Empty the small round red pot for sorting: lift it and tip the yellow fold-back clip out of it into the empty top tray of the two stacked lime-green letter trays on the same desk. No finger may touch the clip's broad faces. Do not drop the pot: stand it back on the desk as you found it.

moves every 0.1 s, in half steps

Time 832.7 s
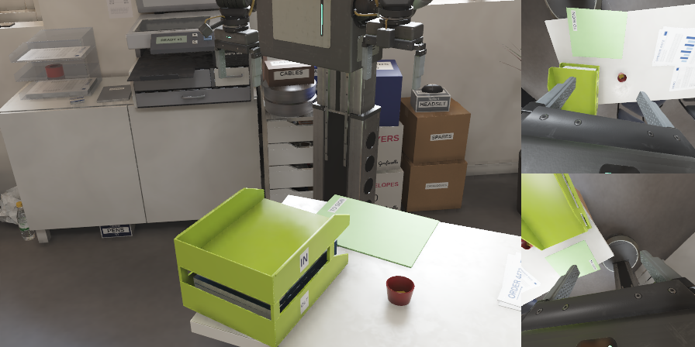C528 R482608585500600500425500566110e467507643 L567597538500600500575500434110e623510563

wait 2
L499502498501502502500
L499504496500506503500
L497508493499510506500e510506500
L496512488499516508500e514510499
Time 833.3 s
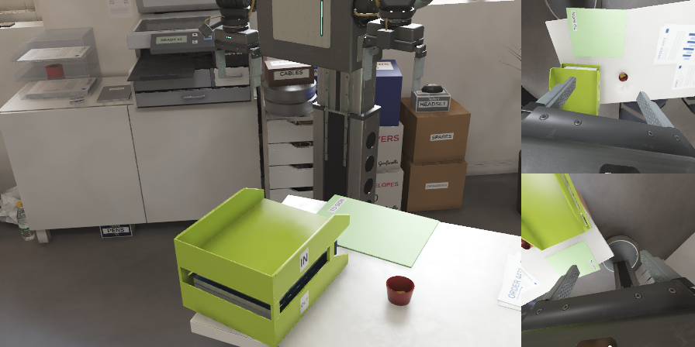C528 R482608585500600500425500566110e467507643 L567598538498600500572501431110e624511563

L495516484500520513500e519514498
L495518481497524515500e523518497
L495522478495528517500e526522497
L494526474495532519500e529526497
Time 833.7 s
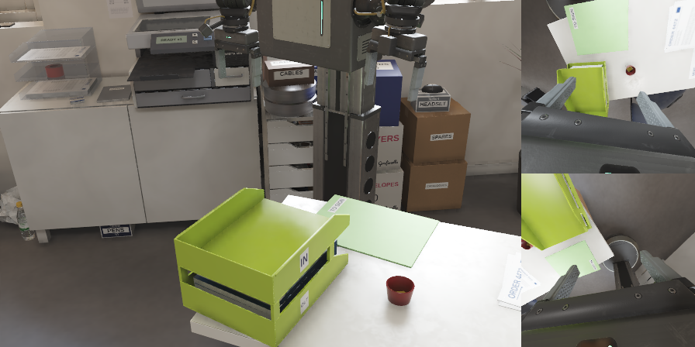C528 R482608585500600500425500566110e467507643 L566602534489599500560506421110e628514562

L492528471492536522500e530530496
L491530466488538523500e535534495
L491534464485540525500e535538495
L493538459482542525500e537544495
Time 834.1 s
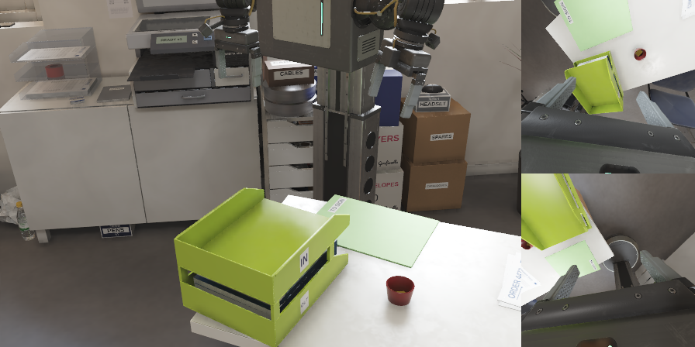C528 R482608585500600500425500566110e467507643 L564608528474597498537508408110e634520561

L493540457477544526500e539548494
L495542455472544526500e539552494
L495544453466544525500e537554495
L496548451462544523500e537558495
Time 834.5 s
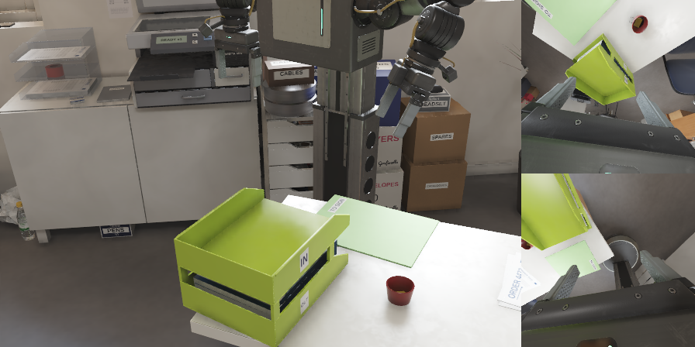C528 R482608585500600500425500566110e467507643 L563616519457590492508496400110e641530560

L498550450458542521500e537562495
L500554449454540519500e533566493
L504558451449538516500e533568496
L508562452445536511500
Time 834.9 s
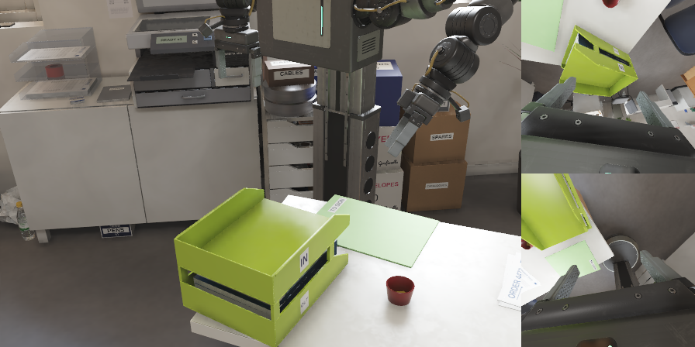C528 R482608585500600500425500566110e467507643 L563626509442579482483466407110e647542558

L510564456443534505500
L512568457439532501500e522576495
L512570461438530496500e516576495
L513574466440528492500e515578496
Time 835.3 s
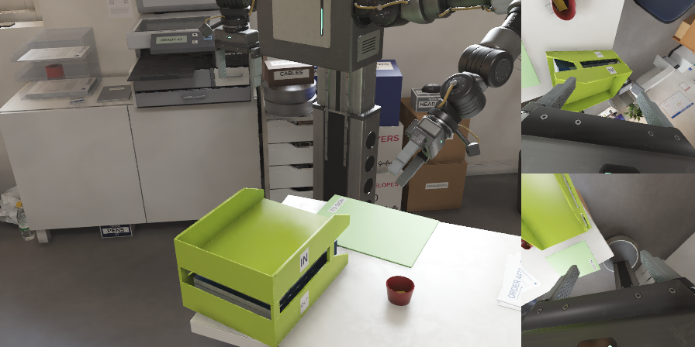C528 R482608585500600500425500566110e467507643 L565639501434568467466434433110e651556557

L516578472440524487500e509574495
L515576477441522481500e502576493
L516578485441520475500
L515576490443520471500
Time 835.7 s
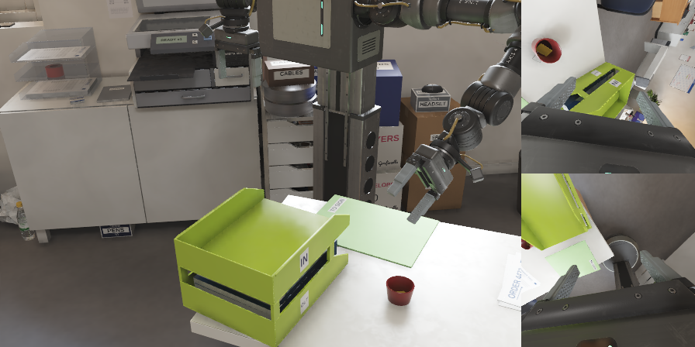C528 R482608585500600500425500566110e467507643 L568654496435559452450419469110e652570556

L517578496446518469500
L517576502449518466500
L515572506453516464500e489562496
L512568508454516463500e485558494
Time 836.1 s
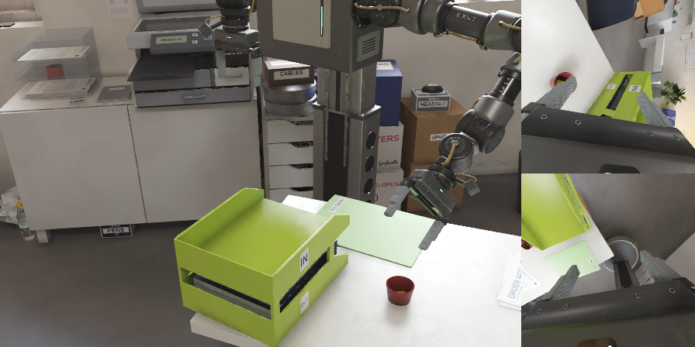C528 R482608585500600500425500566110e467507643 L572669496441555441431428503110e651584555

L508560509457516463500e481552492
L510560515463516461500e481552495
L508552516466516461500e481546495
L510550518468514461500e482544497
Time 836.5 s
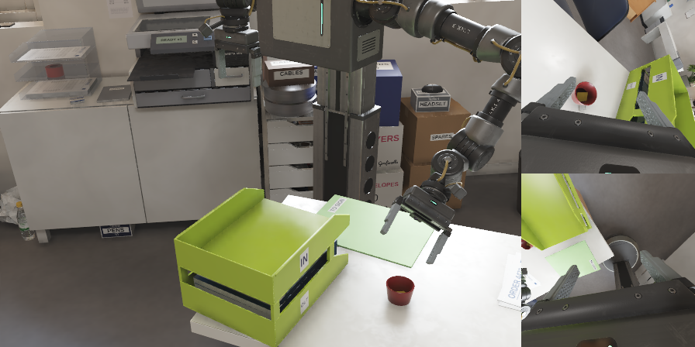C528 R482608585500600500425500566110e467507643 L573680498447552433417452528110e647593554

L507544518471514464500e481540495
L505540516473512467500e482536497
L504532515478512469500e482534497
L503528516480510472500e483530498
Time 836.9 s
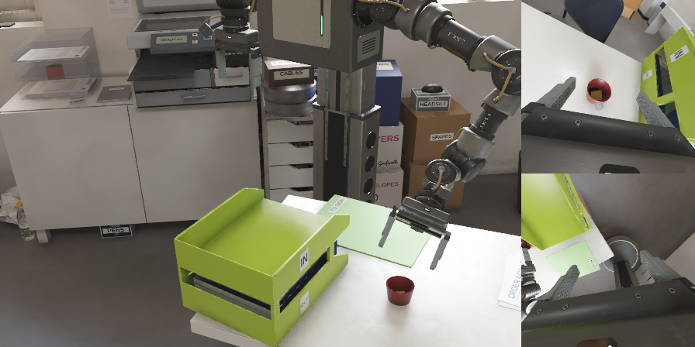C528 R482608585500600500425500566110e467507643 L575688501453551428412477542110e643601553

L503524513483510475500e485524497
L502520512486508480500e485520497
L502514509489506483500
L501510507491504486500
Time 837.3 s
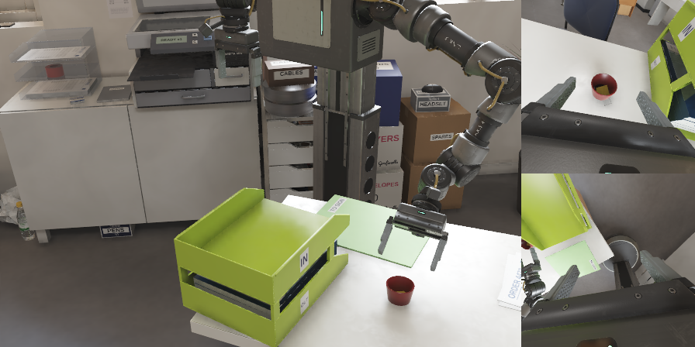C528 R482608585500600500425500566110e467507643 L575692503456550426413495548110e640604553

L502508506494504489500
hold
hold
L500500500
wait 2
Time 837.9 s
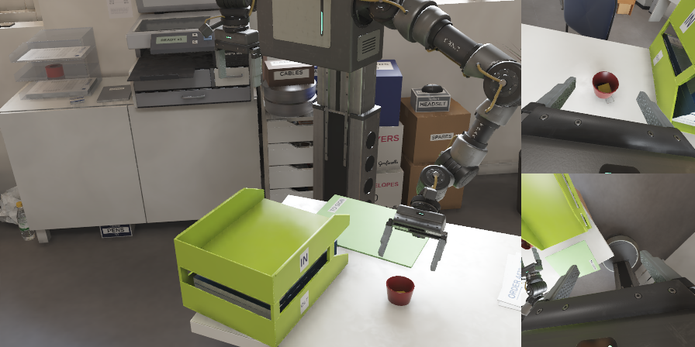C528 R482608585500600500425500566110e467507643 L575693504457550425413500550110e640606553

L490522482500500500491
L483546463500500500482
L476560448
L477556446500498500470
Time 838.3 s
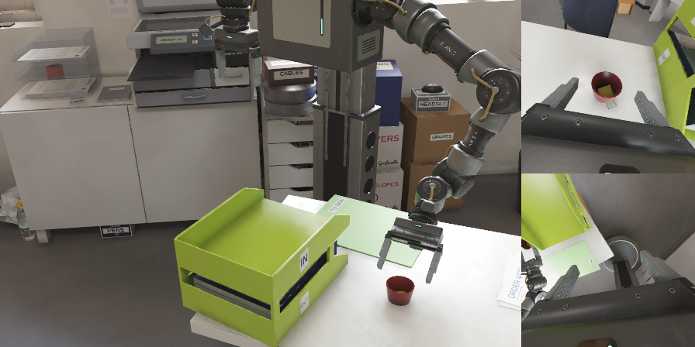C528 R482608585500600500425500566110e467507643 L573700498456550425414500550094e635611552

L479542455
L483528467
L490512482
hold
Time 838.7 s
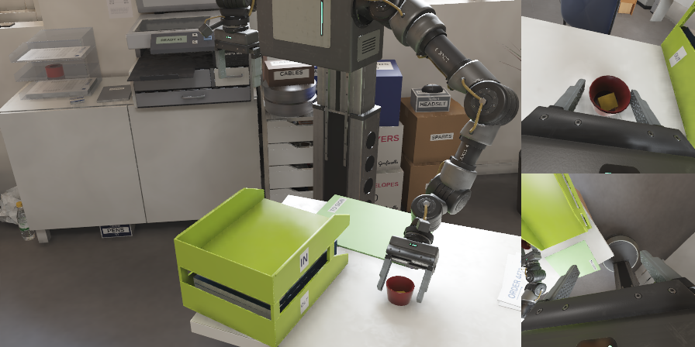C528 R482608585500600500425500566110e467507643 L569706491457550425413500549079e630617552

hold
L500500500500500500460
L500500500500500500460
L500500500500500500460
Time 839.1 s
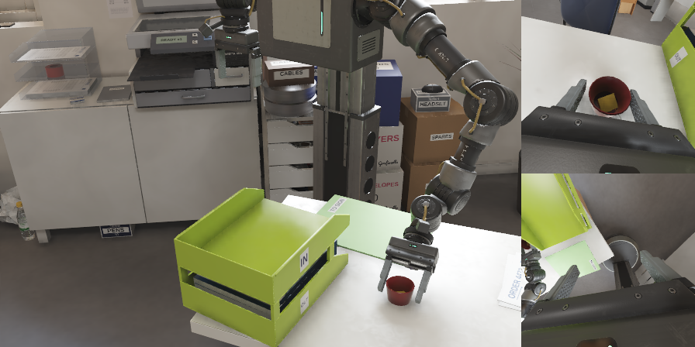C528 R482608585500600500425500566110e467507643 L569706491457550425413500549068e629617552

L501498502500500500460
L501498502500500500490
L500500500500500500490
L498496501500500500490
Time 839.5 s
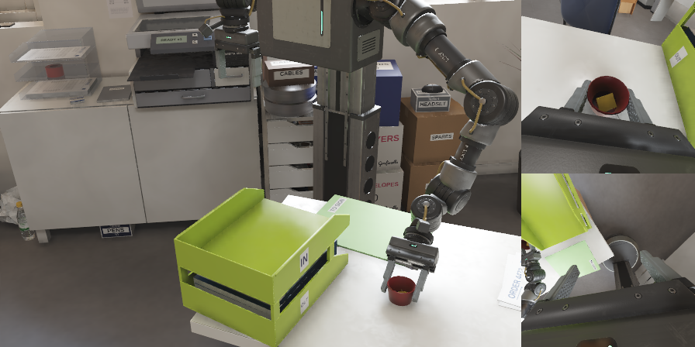C528 R482608585500600500425500566110e467507643 L569706491457550425413500549061e630617552

L498472501
L500446500e521456488
L502426499e530440486
L500422500
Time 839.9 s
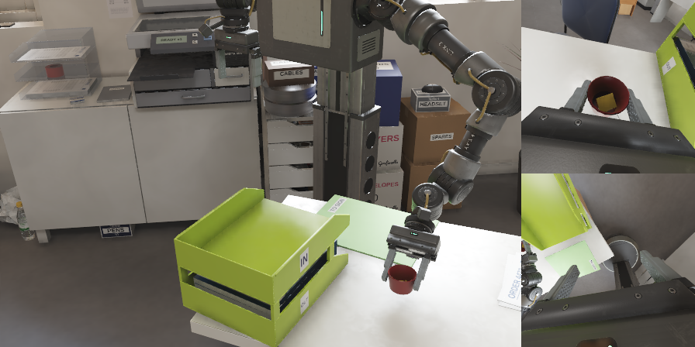C528 R482608585500600500425500566110e467507643 L569696491457550425413500549061e633610550

L498444501
hold
hold
hold
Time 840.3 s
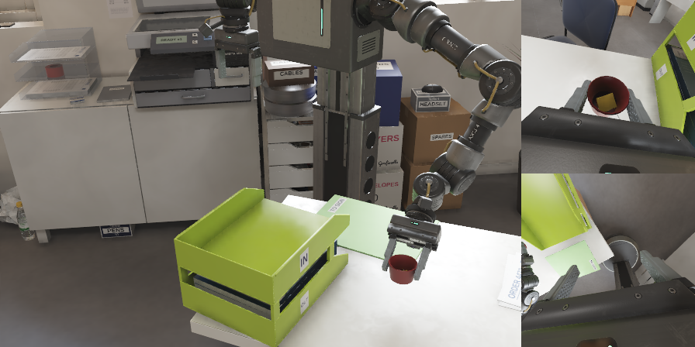C528 R482608585500600500425500566110e467507643 L569691491457550425413500549061e636605550

hold
L496464501501498502500
L487426503504496505500
L474396503508494509500
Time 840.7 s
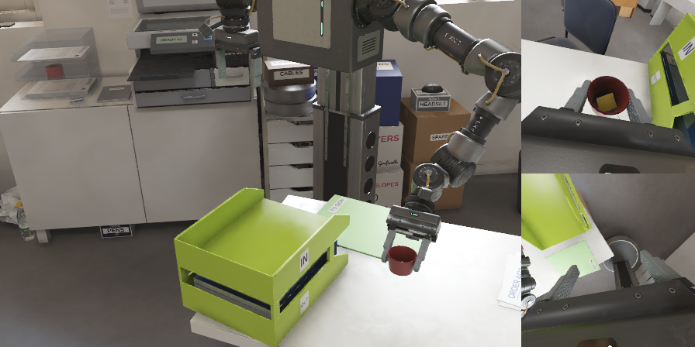C528 R482608584500600500425500566110e467507643 L568683491458551425412497548061e638601550

L461390506513490513500
L444390507520486518500
L428396507525482524500
L411412508527480527500
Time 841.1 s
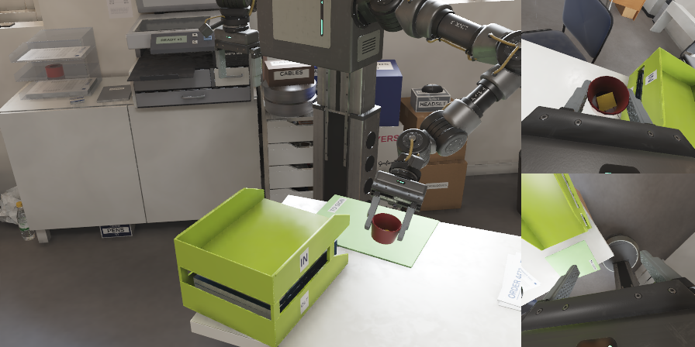C528 R482608585500600500425500566110e467507643 L557663492458555427409480537061e642590549

L399424510527478527500
L389440513529478526500
L384454512529478526500e417512449
L380468510529478526500
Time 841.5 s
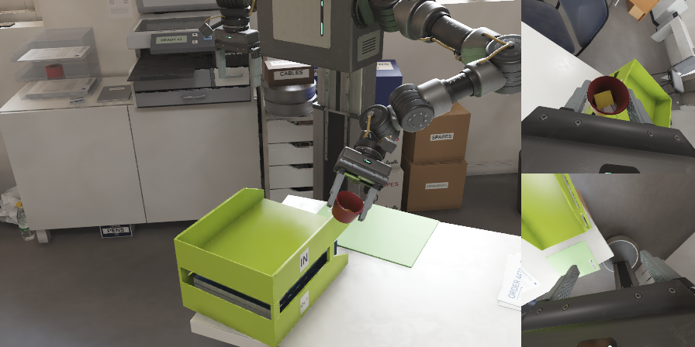C528 R482608585500600500425500566110e468507643 L536652495458560432411459519061e632591542

L375478511529478526500
L374490513529478526500
L375498514529478526500
L373508515527478527500
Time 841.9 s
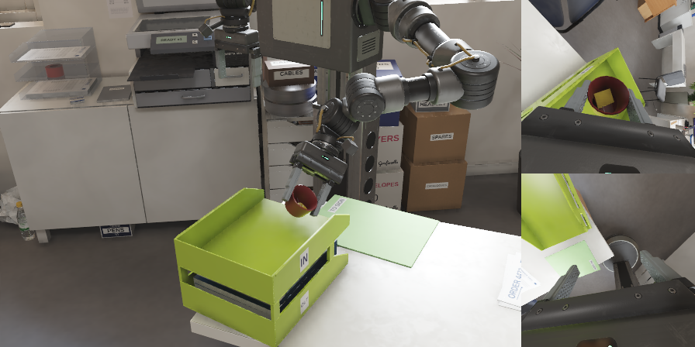C528 R482608585500600500425500566110e468507643 L511650497456565438418442497061e610595534

L375516514527478527500
L382528513527478527500
L392534513529478526500
L416542511529478526500
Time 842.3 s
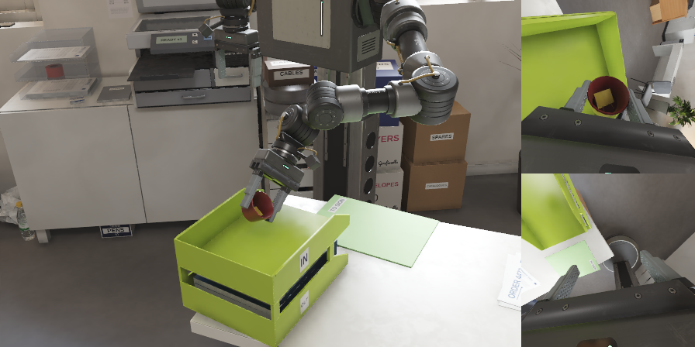C528 R482608585500600500425500566110e468507643 L489655499454568443431432474061e588603532

L438544509527478527500e455532511
L465542505526478528500
L485534504526478528500
L497528503527478527500
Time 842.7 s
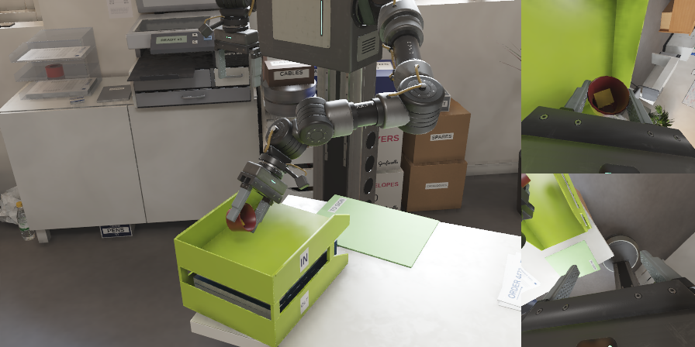C528 R482608585500600500425500566110e467507643 L482663500450569448450428452061e582609534

L500524503527478527500
L498522501527478527500
L498522501527478527500
L498520501527480527500
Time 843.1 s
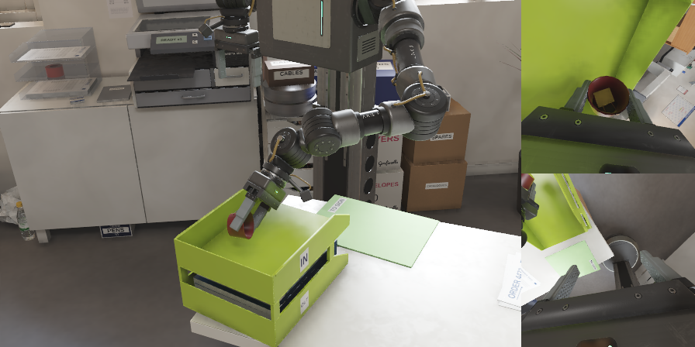C528 R482608585500600500425500566110e467507643 L482667500445569453471432433061e585614537

L500520503527478527500
L500516503527478527500
L498514504527478527500
L497510503527480527500
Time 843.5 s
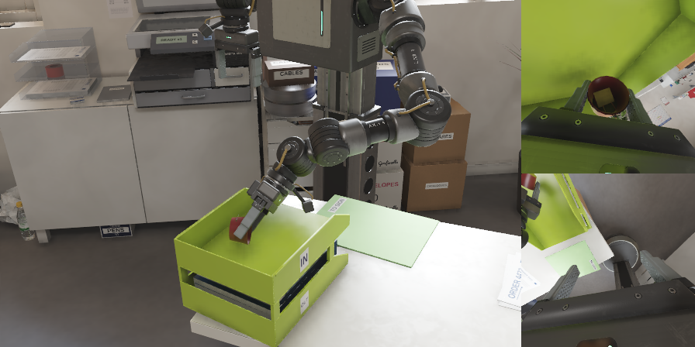C528 R482608585500600500425500566110e467507643 L482670501439567457493442419061e588619539

L498508501527478527500
L498502501527478527500
L498500501527478527500
L498496501527478527500
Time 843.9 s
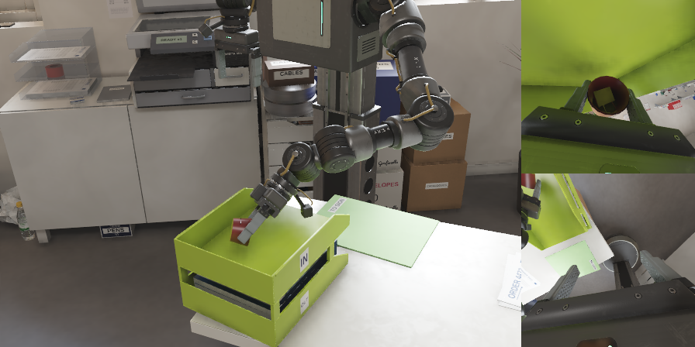C528 R482608585500600500425500566110e467507643 L482671501433563460515459410061e590623542

L497498503527478527500
L497498503527480527500e512516511
L497498500527480527500
L499496498526478525500
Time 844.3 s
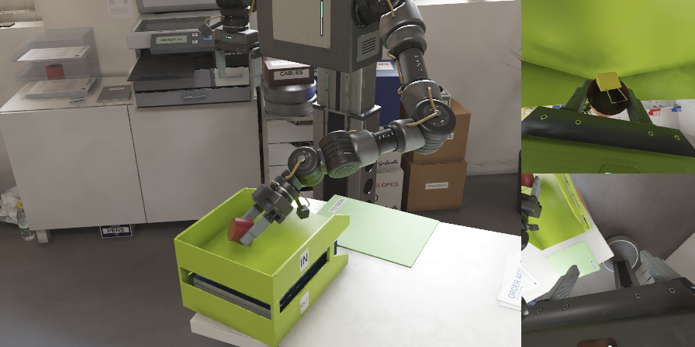C528 R482608585500600500425500566110e467507643 L481671501428558462533480408061e592627544

L498498501526478525500
L498498501522482524500
L500498500518486519500
hold
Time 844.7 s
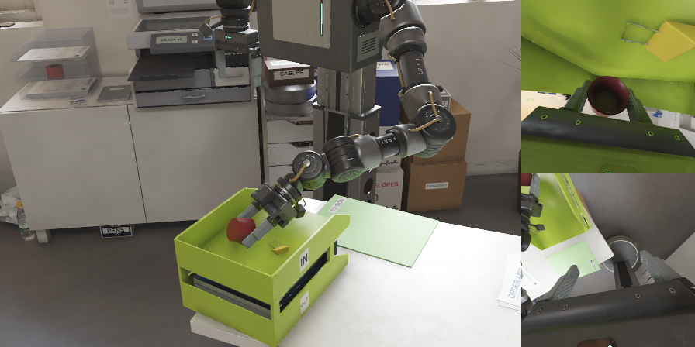C528 R482608585500600500425500566110e467507643 L481671501425553461545499411061e594631548

L500498500504496505500
hold
hold
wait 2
L503484500494504492500
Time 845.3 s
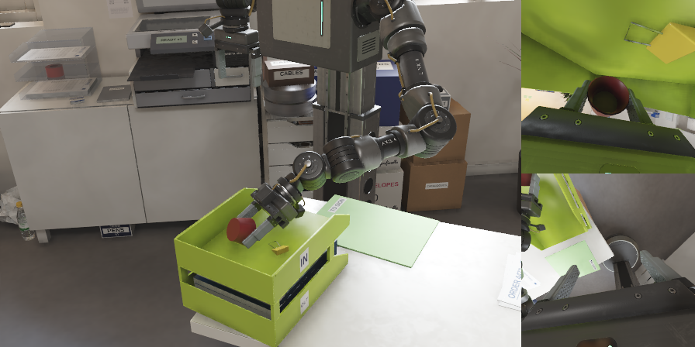C528 R482608585500600500425500566110e467507643 L481670501425553461546500411061e594631548

L508468501486510486500
L514452499481516480500
L523450500477520478500
L529448497475520476500
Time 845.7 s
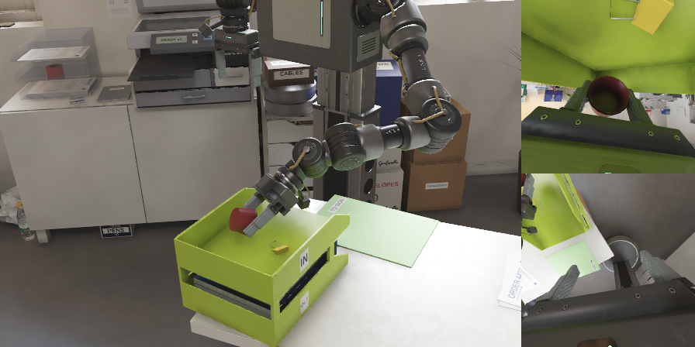C528 R482608585500600500425500566110e467507643 L483663501427556461537484408061e596625544

L539452497474522475500
L543456496474522475500
L550458495473522473500
L554464497473522473500
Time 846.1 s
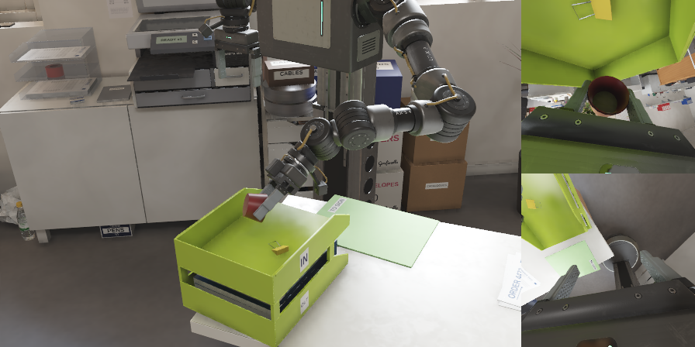C528 R482608585500600500425500566110e467507643 L491654500432561460520463409061e601616539

L557468495474520475500
L560476495476522473500
L560478495476522473500
L562482494474522475500
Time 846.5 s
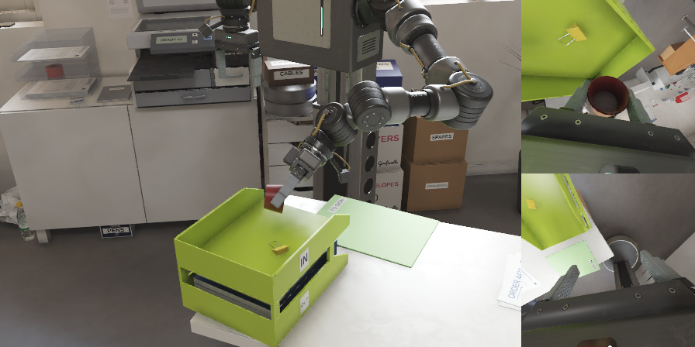C528 R482608585500600500425500566110e467507643 L503649499437566459499446416061e609608537

L565486494473520473500
L565490494473520473500
L566494495474522475500e543464506
L565498494474522475500e548464508
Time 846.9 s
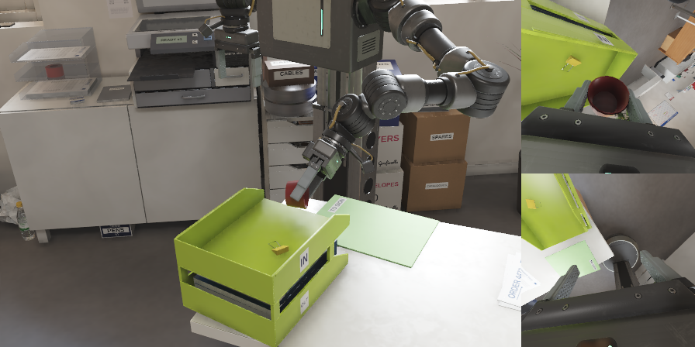C528 R482608585500600500425500566110e467507643 L515647498443569455477434428061e617601538

L566500493474522475500
L565504494474522475500
L566508493474520475500
L565512494474520475500
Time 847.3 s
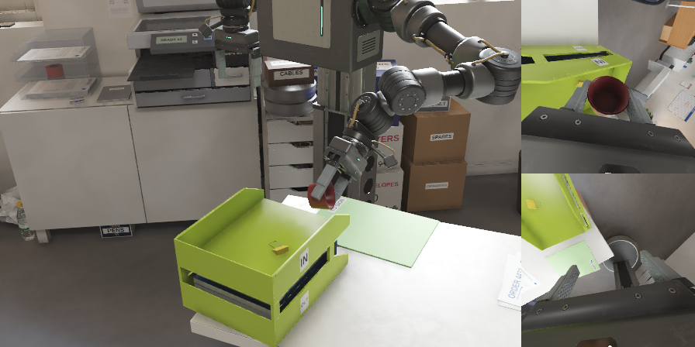C528 R482608585500600500425500566110e467507643 L528648496448570451456429445061e627596540

L565516494473520473500
L562518494473522473500
L562522494473522476500
L559526493473522476500
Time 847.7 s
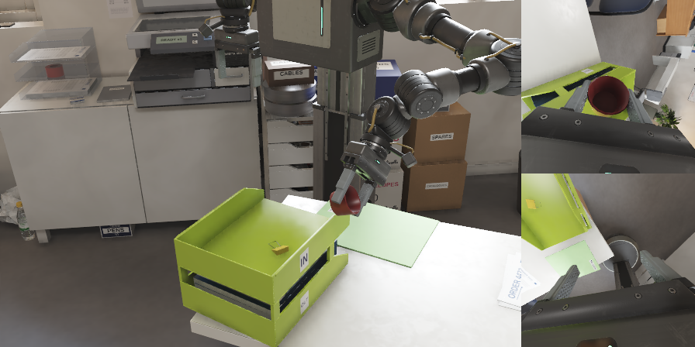C528 R482608585500600500425500566110e467507643 L540651495452569446438430465061e635592544

L557530495474522475500
L555534494473522473500
L553538496473520473500
L549542494473520476500
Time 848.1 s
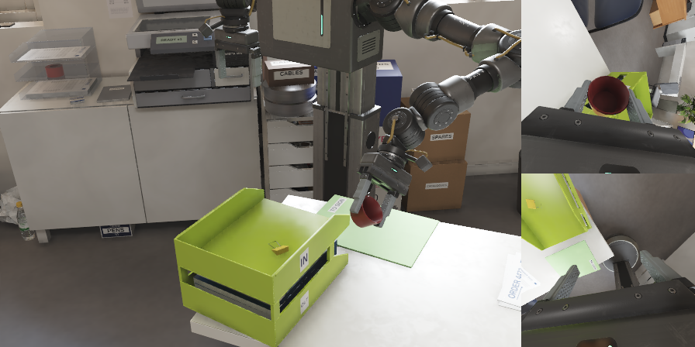C528 R482608585500600500425500566110e467507643 L551658494456567440423438487061e641589548

L545544495473522476500
L543546496473522476500
L542548497473522473500
L536550497473520473500
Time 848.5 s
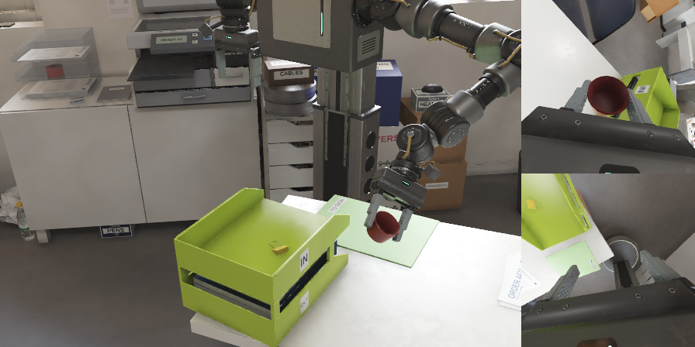C528 R482608585500600500425500566110e467507643 L559666493458563435413451509061e644590551

L532554495473522473500
L529556497473522476500
L529558497473522476500
L522556498471520474500
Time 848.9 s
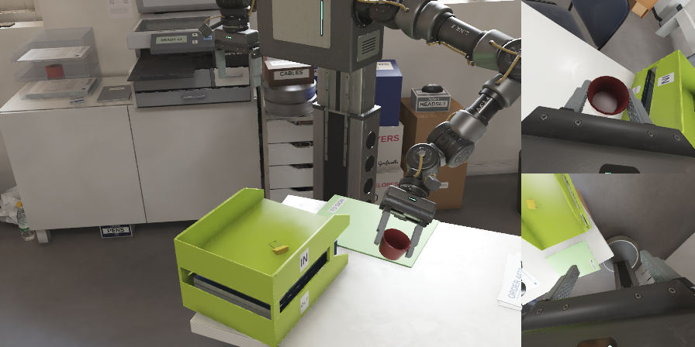C528 R482608585500600500425500566110e467507643 L565677492458558430409470529061e644596552

L519558498473520473500
L516560497474520475500
L514564499475520476500
L513570500479516481500
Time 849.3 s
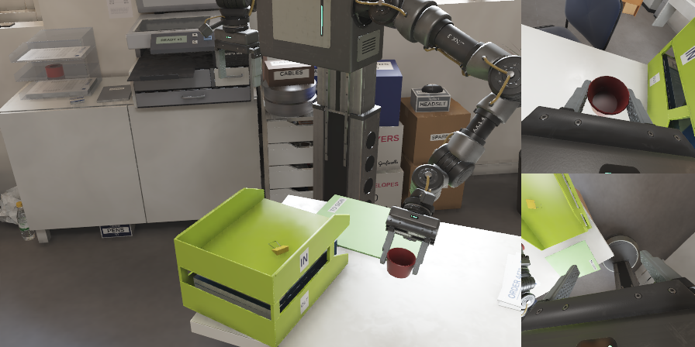C528 R482608585500600500425500566110e467507643 L568689491458553426411492545061e641606554

L508574501486510486500
L506570501e471552508
L503560500497502497500e472546507
L500542500e478534505
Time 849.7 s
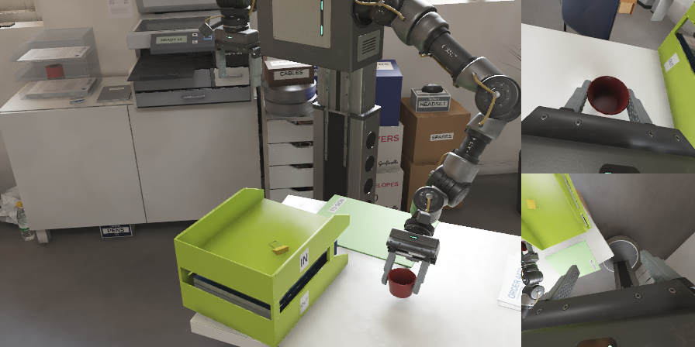C528 R482608585500600500425500566110e467507643 L569702491457551425413500550061e636617556

L501530502e487524506
L501514502e491512502
L501506502
hold
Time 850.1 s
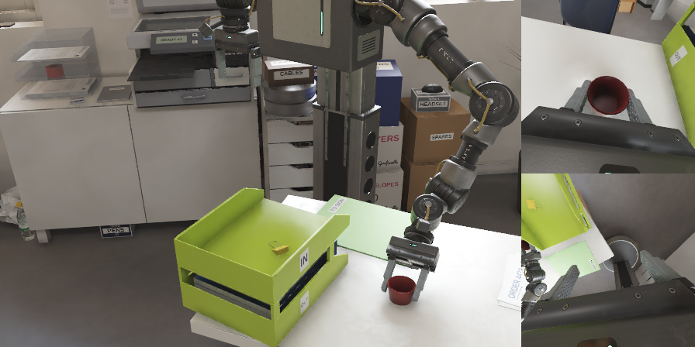C528 R482608585500600500425500566110e467507643 L570706491457550425413500550061e634620557

hold
L500500500500500500516
hold
hold
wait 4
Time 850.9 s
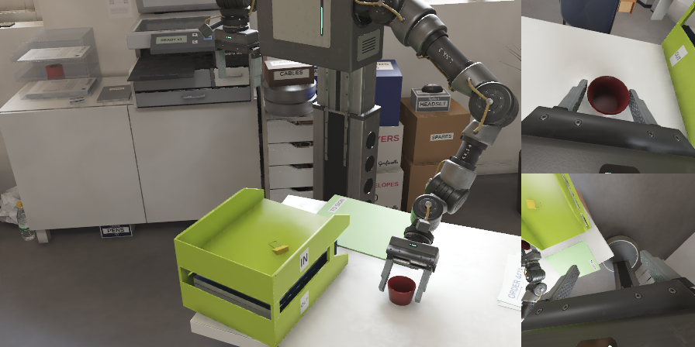C528 R482608585500600500425500566110e467507643 L570706491457550425413500550077e634620557

hold
L505486509500500500533
L512466524
L520442538
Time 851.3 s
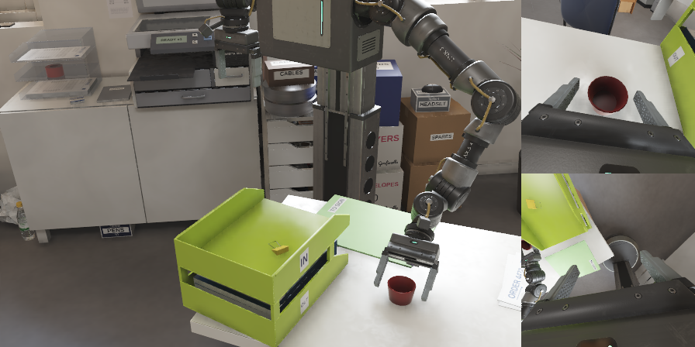C528 R482608584500600500425500566110e467507643 L571704493457551425413500550105e636618557

L524424542
L524412539
L519406533
L514408527
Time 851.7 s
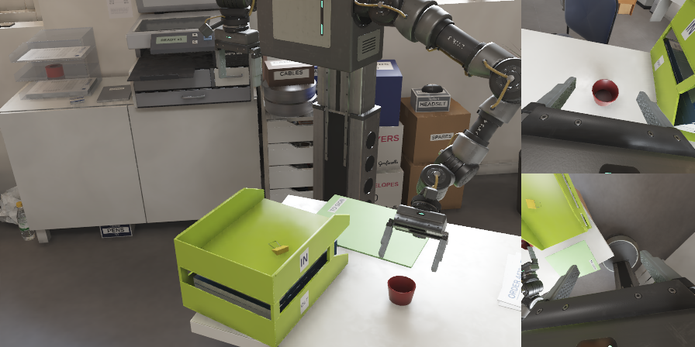C528 R482608585500600500425500566110e467507643 L575688501457551425413500550110e645604556

L511414520
L506436513
L502466506
L498490501
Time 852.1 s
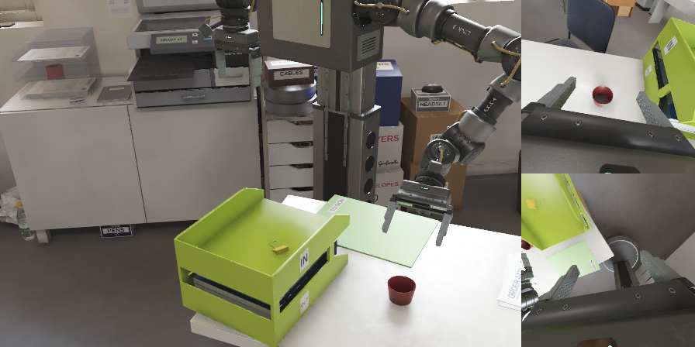C528 R482608585500600500425500566110e467507643 L577675504457551425413501550110e649593556

hold
hold
hold
hold
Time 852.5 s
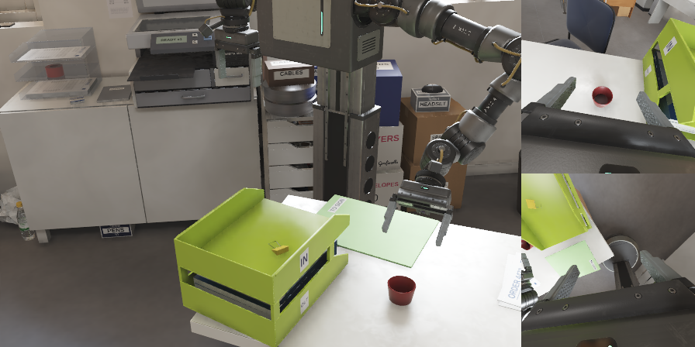C528 R482608585500600500425500566110e467507643 L576676503457551425413500550110e649593556

hold
hold
hold
hold
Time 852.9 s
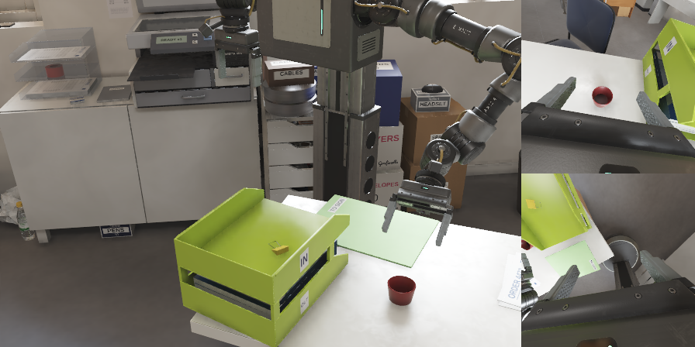C528 R482608585500600500425500566110e467507643 L576676503457551425413500550110e649593556

hold
hold
hold
hold
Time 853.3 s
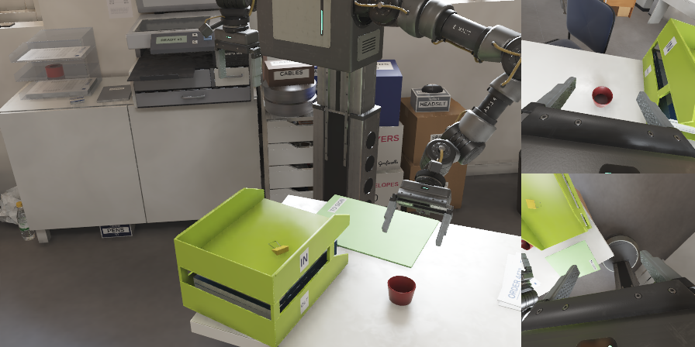C528 R482608585500600500425500566110e467507643 L576676503457551425413500550110e649593556

done
